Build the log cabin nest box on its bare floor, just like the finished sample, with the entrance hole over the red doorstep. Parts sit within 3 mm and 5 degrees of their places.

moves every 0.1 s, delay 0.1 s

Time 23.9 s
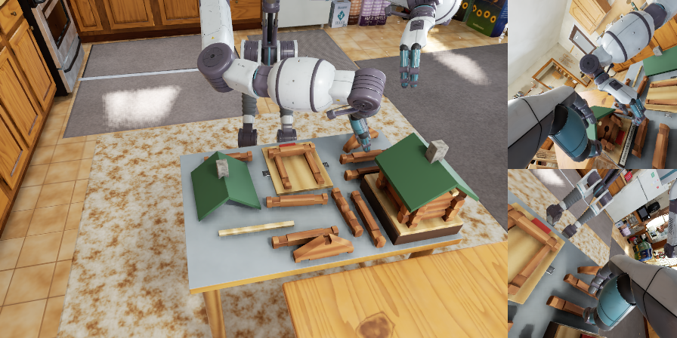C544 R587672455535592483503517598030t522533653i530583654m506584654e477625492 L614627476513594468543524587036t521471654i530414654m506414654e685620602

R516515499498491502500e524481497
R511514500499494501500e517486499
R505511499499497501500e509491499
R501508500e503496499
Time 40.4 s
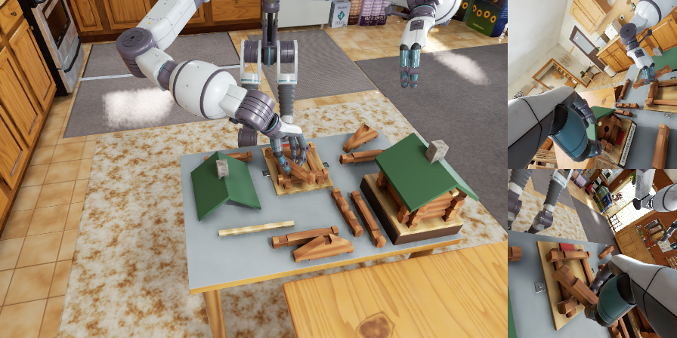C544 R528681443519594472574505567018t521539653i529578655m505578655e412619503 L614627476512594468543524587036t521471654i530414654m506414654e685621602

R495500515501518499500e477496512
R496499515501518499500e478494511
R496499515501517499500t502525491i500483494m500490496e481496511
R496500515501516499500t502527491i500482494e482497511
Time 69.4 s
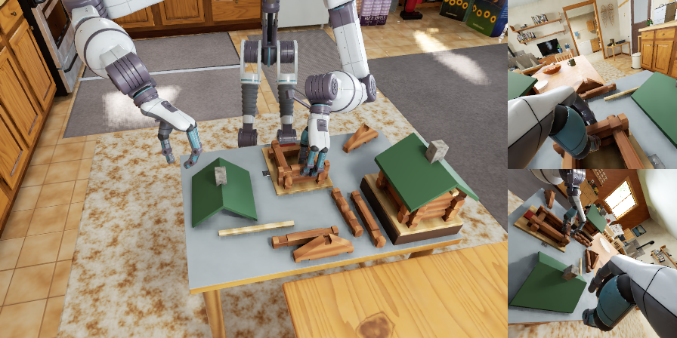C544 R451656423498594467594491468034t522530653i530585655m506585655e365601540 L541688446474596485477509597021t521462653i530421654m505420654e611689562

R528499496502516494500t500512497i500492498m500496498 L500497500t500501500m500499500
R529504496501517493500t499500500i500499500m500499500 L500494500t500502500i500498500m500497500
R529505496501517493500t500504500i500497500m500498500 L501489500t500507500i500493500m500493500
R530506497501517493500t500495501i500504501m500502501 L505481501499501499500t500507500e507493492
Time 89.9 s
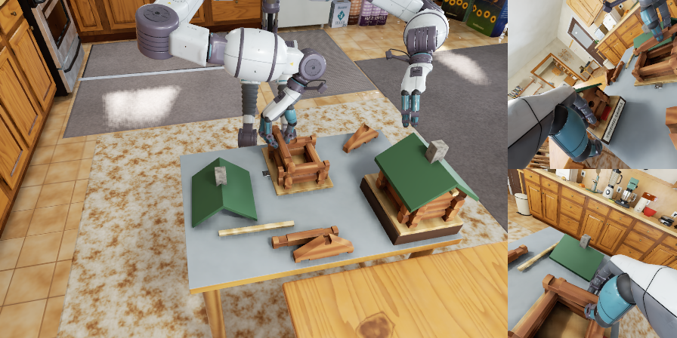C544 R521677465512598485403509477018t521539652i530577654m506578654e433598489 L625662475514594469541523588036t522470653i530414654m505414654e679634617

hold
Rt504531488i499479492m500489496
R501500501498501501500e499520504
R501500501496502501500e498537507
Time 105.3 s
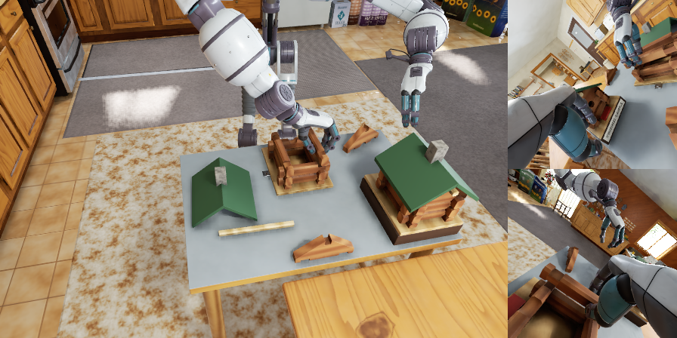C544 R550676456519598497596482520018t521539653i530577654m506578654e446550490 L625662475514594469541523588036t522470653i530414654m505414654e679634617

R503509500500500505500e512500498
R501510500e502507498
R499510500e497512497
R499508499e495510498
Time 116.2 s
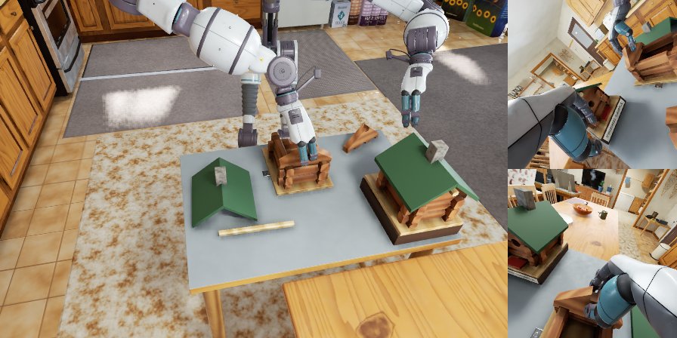C544 R539670443524596514511512401018t522539652i531577654m506578653e422568493 L625662475514594469541523588036t522470653i530414654m505414654e678634617

R500500503492500498500e493507502
R498502506488500498500
R497504508486501497500
R498504507487501497500e489521503
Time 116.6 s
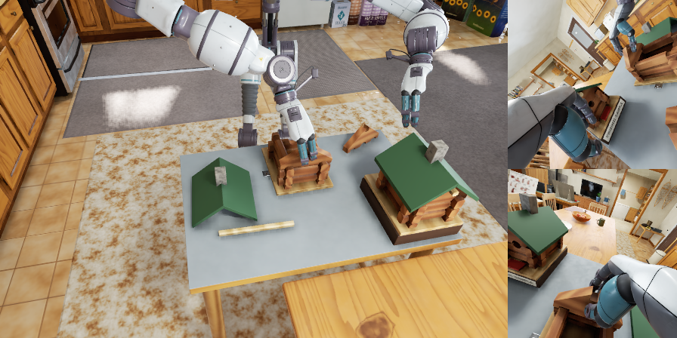C544 R539671443525597504511501401018t522539652i531577654m506578653e419572494 L626662475514594469541523588036t522470653i530414654m505414654e678634617

R499504506490500498500e494516502
R500503503494500499500e497510501
hold
hold
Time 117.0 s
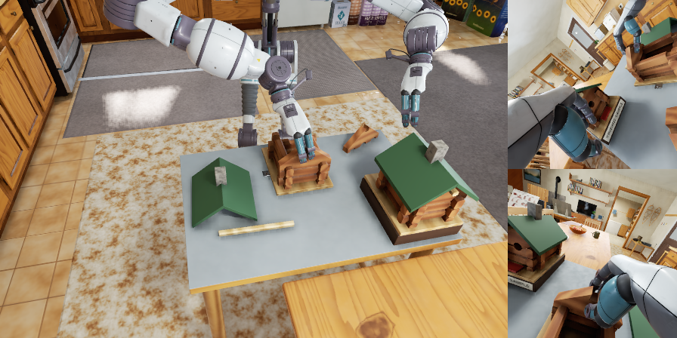C544 R538672445528595489510485402018t522539652i531577654m506578653e415578495 L625662475514594469541523588036t522470653i530414654m505414654e679634617

hold
Rt503527490i498483494m501492497
R500502500t501509497i499494498m500497499
Rt500499500i501500500m499500500
R500501500i501501500m500501500
R500500500m500501500
R500498500t500500499i500501500m500501500
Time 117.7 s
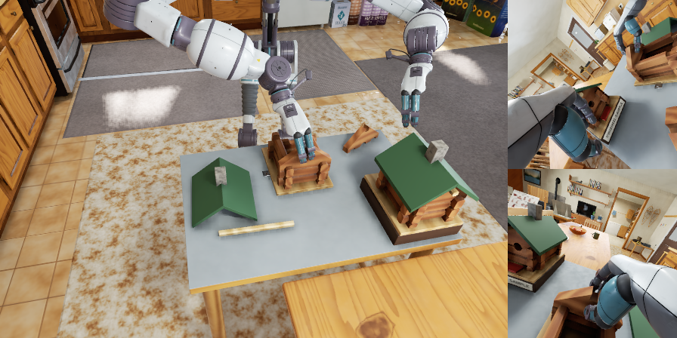C544 R538672445528595489510485402022t521537653i531578654m505579653e415579495 L625662475514594469541523588036t522470653i530414654m505414654e679634617

R501494500t500498500i500503500m500503500
R501489500t500493500i500507500m500507500
R500479500i499507500e498484502
R501471501500499500500t500495501i499504501m500504501e498477503
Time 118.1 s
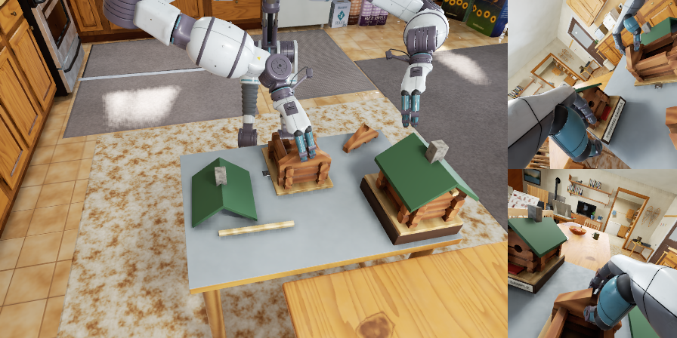C544 R539669445528595489510485402027t521534652i531582654m506583653e415577495 L625662475514594469541523588036t522470653i530414654m505414654e679634617

R509471509500498500500m500500501e502478501
R519478518500496500500e511485497
R529491524499494500500e517496493
R535503529498493500500e523506490
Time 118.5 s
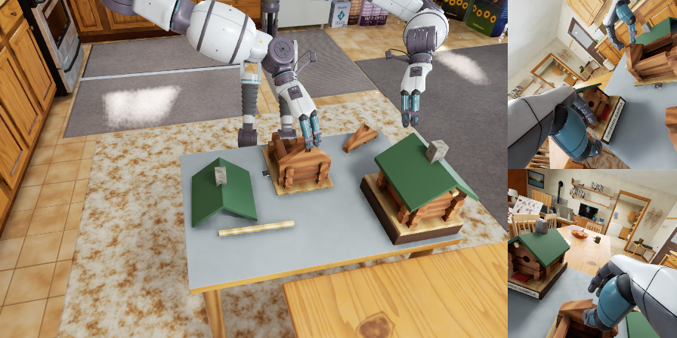C544 R543658449529595489514485402036t521529653i530586655m506586654e416569495 L625662475514594469541523588036t522470653i530414654m505414654e678634617

R536510531498493500500e527511488
R535513531499493500500e529513489
R536513531499493500500e529514489
R536511531498493499500e531512490
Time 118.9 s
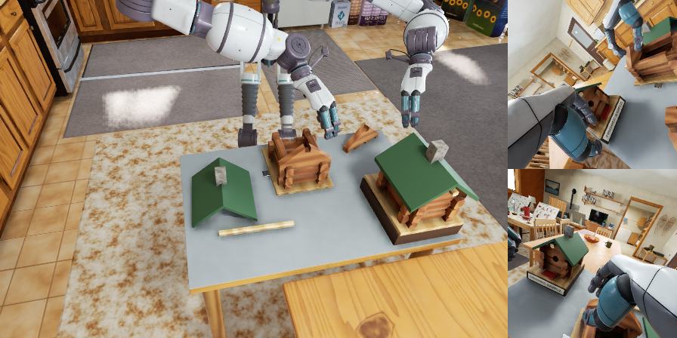C544 R558661462530595490524483404036t521529653i530586655m506586654e428573490 L625663475514594469541523588036t522470653i530414654m505414654e679634617

R535515532498492500500
R536511530498492500500
R536513531499493500500e535517494
R535513531499493499500e535514495
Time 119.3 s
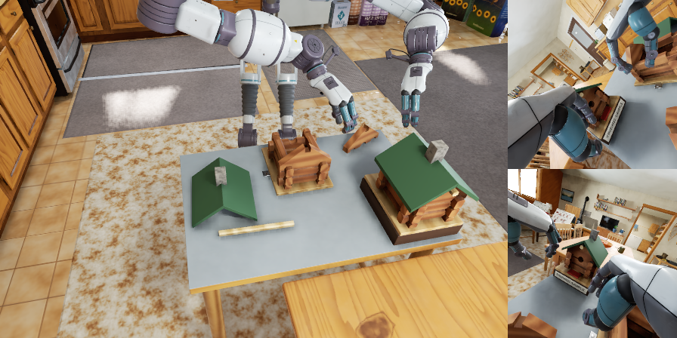C544 R574666475531595491535480408036t521529653i530586655m506586654e442579486 L625662475514594469541523588036t522470653i530414654m505414654e679634616

R534512530498493499500e535514496
R532513529498493500500e533515497
R529511525499494500500e530513499
R524511521499495499500e525512500
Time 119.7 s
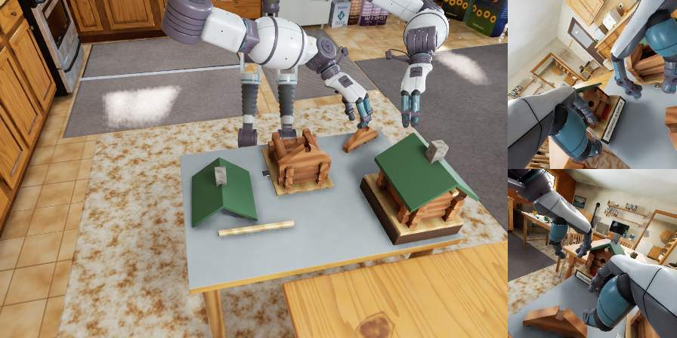C544 R591672490532595492545478414036t521529653i530586655m506586654e461586484 L625662475514594469541523588036t522470653i530414654m505414654e679634616

R518511516499496499500
R513511512
R508510506500499500500
R503509503500499500500
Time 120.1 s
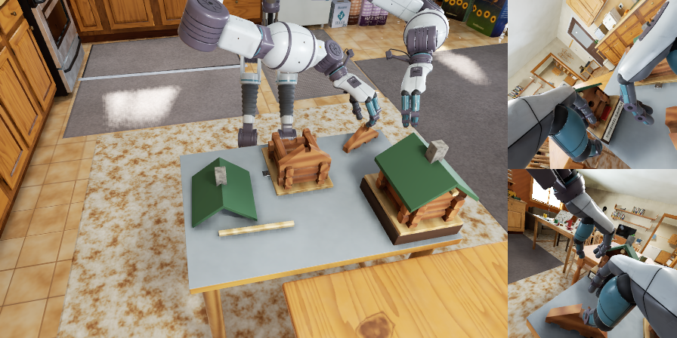C544 R598677496532594492548477416036t521529653i530586655m506586654e467590484 L625662475514594469541523588036t522470653i530414654m505414654e678634617

hold
hold
R500500500
hold
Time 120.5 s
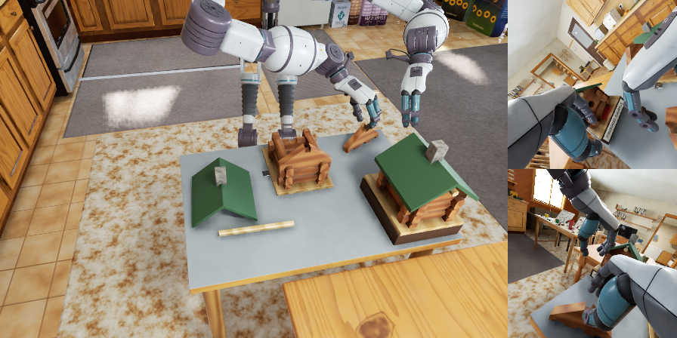C544 R599679496532594493549477416036t521529653i530586655m506586654e467592484 L625662475514594469541523588036t522470653i530414654m505414654e678634617

R500501500
R500507499500500499500
R500514499e494521502
R500520499e492533504
R500522500
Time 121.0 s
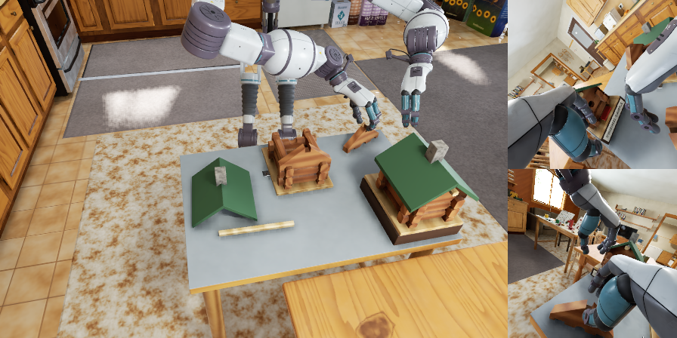C544 R599682496533594493549476416036t521529653i530586655m506586654e466597485 L626662475514594469541523588036t522470653i530414654m505414654e678634617

R500522500
R500519500
R500514500
R500508500e495515503
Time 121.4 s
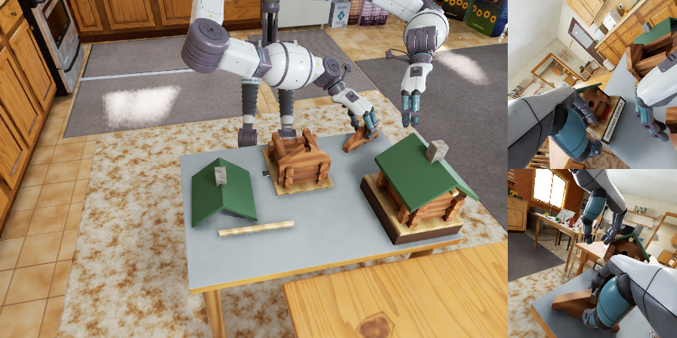C544 R599692496533594493549476416036t521529653i530586655m506586654e465609487 L625662475514594469541523588036t522470653i530414654m505414654e678634617

R500503500
hold
hold
hold
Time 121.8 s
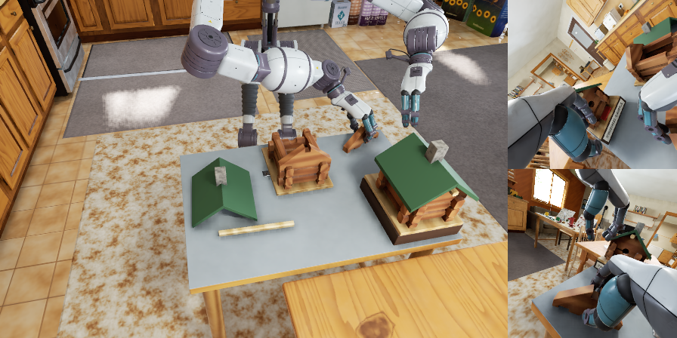C544 R599693496533594493549476416036t521529653i530586655m506586654e464611487 L625662475514594469541523588036t522470653i530414654m505414654e678634617

R500501500t500503500i500497500m500498500
Rt500506500i500494500m500495500
R499501500t500509500i500494500m500492500
R500501500t500505500i500493500m500495500
Rt500505500i500494500m500495500
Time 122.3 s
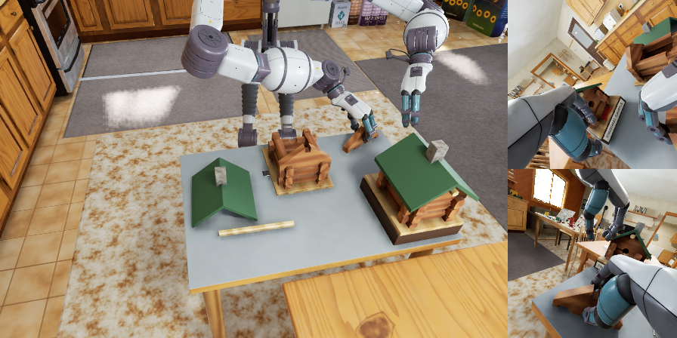C544 R599694496533594493549476416026t521535653i530581655m506581655e464612487 L625662475514594469541523588036t522470653i530414654m505414654e678634617

R500499500t501506498i500495498m500498499
R500494500t502520493i499487495m501493497
R500488500t504533487i499480492m501490495
R498478499t504535486i499478492m501489496e497484496
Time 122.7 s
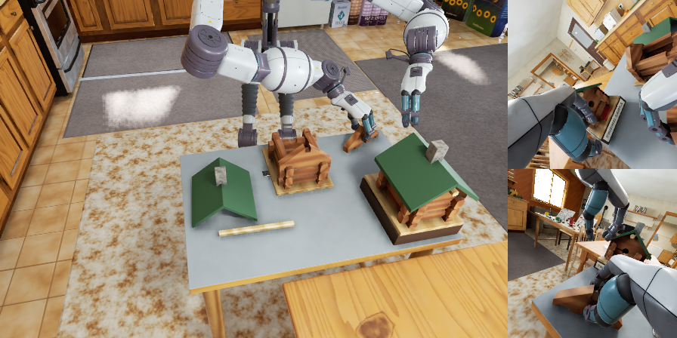C544 R599693496533594493549476416020t521537653i530577654m506578654e464611487 L625662475514594469541523588036t522470653i530414654m505414654e678634617

R495469498t504535486m500489496e495476495
R489462497500502500500t504536486i499477491m500488496e488472495
R481459495500504500500t504535486m500488495e482470496
R471462492501505500500t504534486i500478491m501489495e473472498
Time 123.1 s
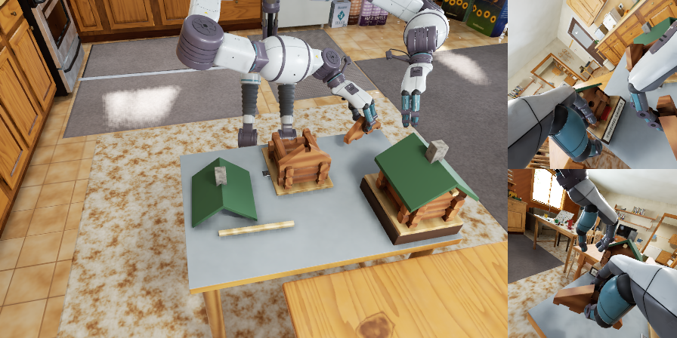C544 R597680495533594492548476416018t521539653i530577654m506578654e461602485 L626662475514594469541523588036t522470653i530414654m505414654e678634617

R463470490501506501500t504532488i500479492m501490496e466476500
R458478488501507501500t503530489i500481493m501491497e463482503
R455484487501508501500t503529489e460485505
R453490486502509501500t503528490i500482494e459489507
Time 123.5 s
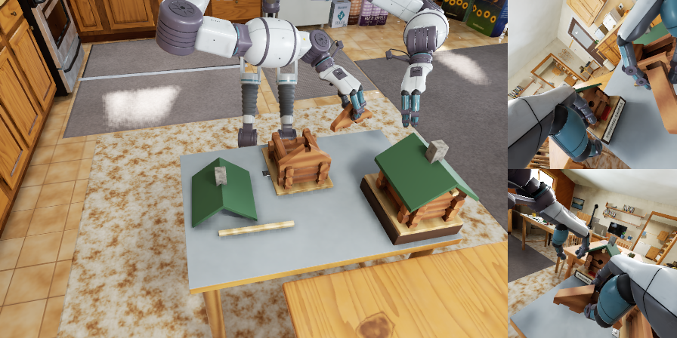C544 R581667491532594490540477411018t521538653i529577654m506577654e447592486 L625662475514594469541523588036t522470653i530414654m505414654e678634617

R453494486502509501500i500483494m500491496e459491509
R452497487501509501500t503527490e459493511
R452497486501509501500t503526491m500492497e459494514
R453499487501508501500e460494515
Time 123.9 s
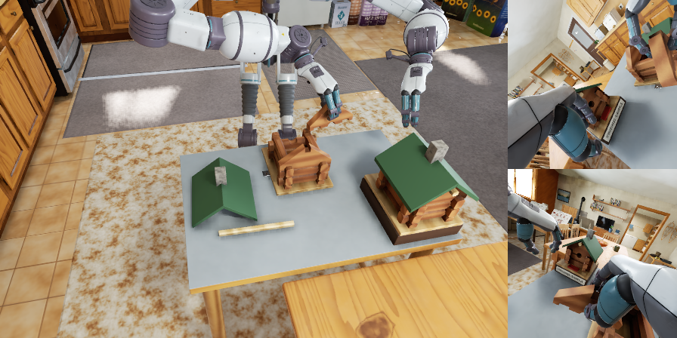C544 R561663486530594488528479406018t521538653i530577654m506578654e428588490 L625662475514594468541523588036t522470653i530414654m505414654e678634617

R456499488501508501500t503527491e463493515
R461500489501507501500e468495515
R467500490501506501500e473497514
R474505493501505501500e480500511
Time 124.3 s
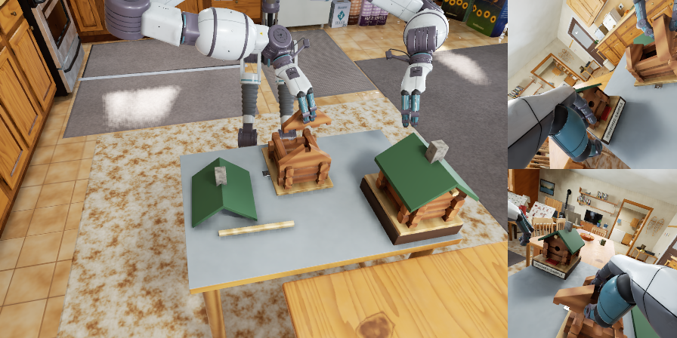C544 R539663480528595485516480403018t521538653i530577654m506578654e408586498 L625662475514594468541523588036t522470653i530414654m505414654e678634617

R481507495501504501500
R490508497
R497509499
R500505499
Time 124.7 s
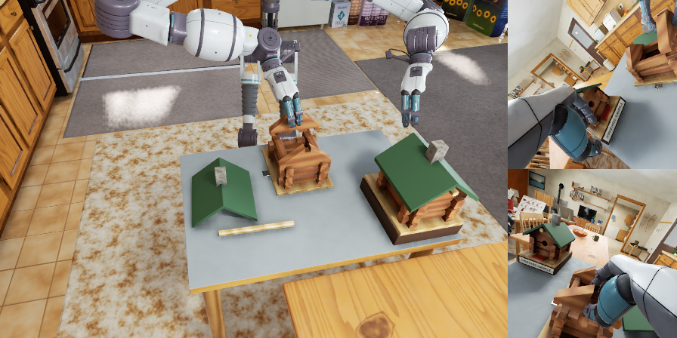C544 R532666478527595485512482402018t521538653i530577654m506578654e404588501 L625662475514594469541523588036t522470653i530414654m505414654e678634617

hold
R500500500
hold
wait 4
R500503502495500501500
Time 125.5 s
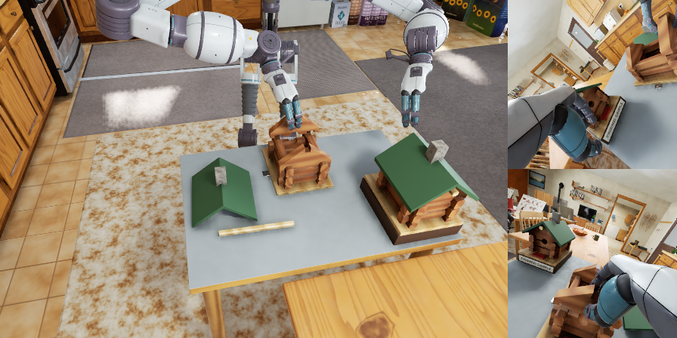C544 R532667478526595485512482402018t521538653i530577654m506578654e404588501 L625662475514594469541523588036t522470653i530414654m505414654e678634617

R499506504489500501500e505512497
R499508506485500499500e504521499
R499508507484500497500e503526501
R500507505490500498500
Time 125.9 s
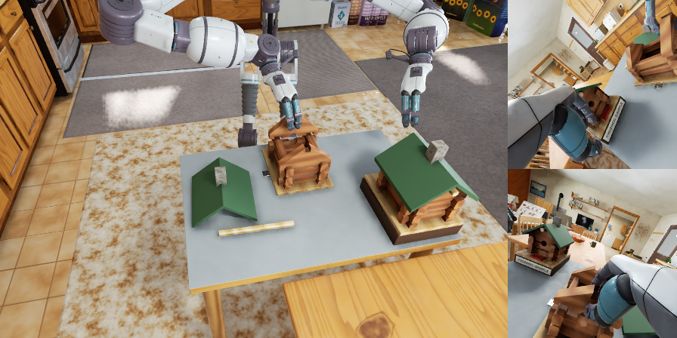C544 R532669479527591470512466407018t521538653i530577654m506578654e406596500 L626662475514594469541523588036t522470653i530414654m505414654e678634617

R500506502496500499500
R500504501
R499503502501500500500
R500500500504500501500
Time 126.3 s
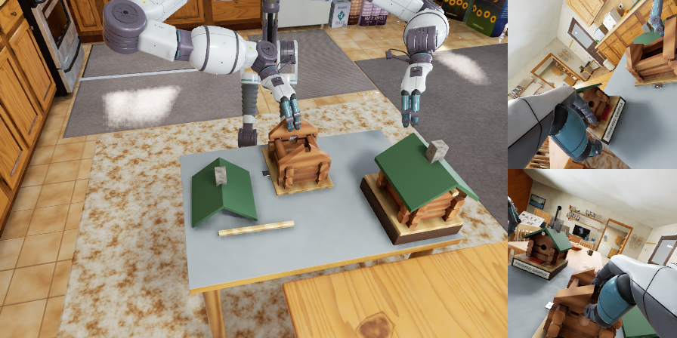C544 R532671480528589464511460409018t521538653i530577654m506578654e406599501 L625662475514594469541523588036t522470653i530414654m505414654e679634617

R500500498508500502500
R501502495512500502500e499483498
R501503494514500503500t503526491i499484495
R501502494513499503500
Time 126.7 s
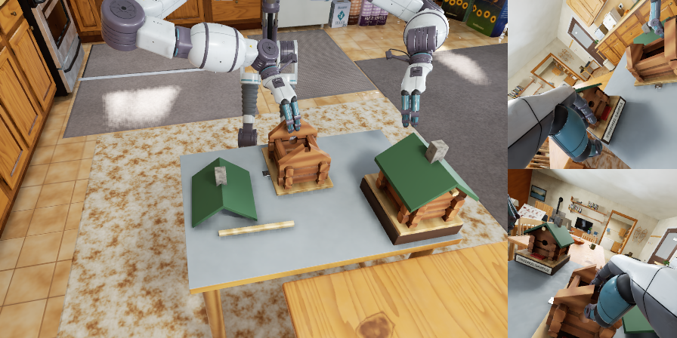C544 R532672479526593474512470405018t521538653i530577654m506578654e406595500 L625662475514594469541523588036t522470653i530414654m505414654e679634617

R501502495510499502500
R500501498505500500500
R500501500502500500500
hold
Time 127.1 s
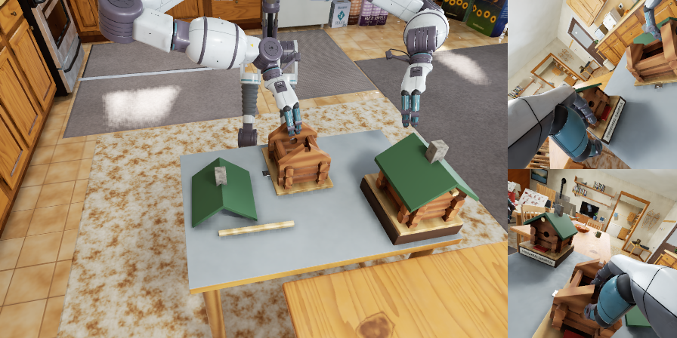C544 R532673478524596488513484402018t521538653i530577655m506578654e406590500 L625662475514594469541523588036t522470653i530414654m505414654e679634617

hold
Rt502519494i500488496m500494498
R500502500t501507498i500496499m500498499
Rt500499500i500501500m500501500
R500501500
R500499500t500499500i500501500m500501500
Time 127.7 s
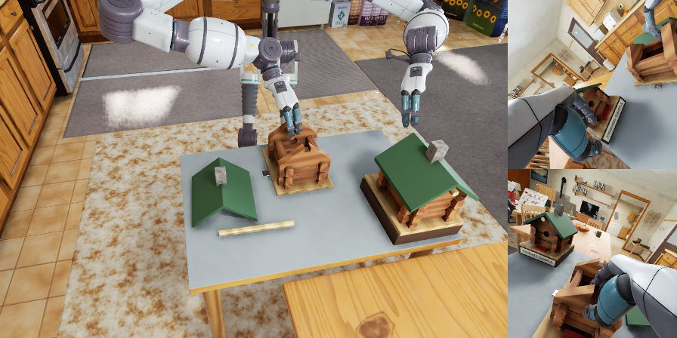C544 R532673478524596488514485402021t521537653i530578655m506579654e406590500 L625662475514594469541523588036t522470653i530414654m505414654e678634617

R500497500
R500493500t500497500i500503500m500503500e501494500
R500488500t500495500i500506500m500505500e500490500
R500478500i500505500e499483500
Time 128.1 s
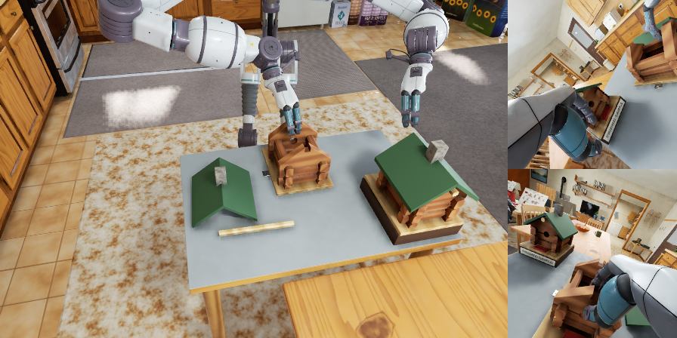C544 R532671478524596488513485402025t521535653i530581655m506581654e406588500 L625662475514594469541523588036t522470653i530414654m505414654e678634617

R499470498m500502500e497477501
R497467489500500501500e495473503
R494472478501500502500t500501500e493473505
R490488465502500503500e494482505
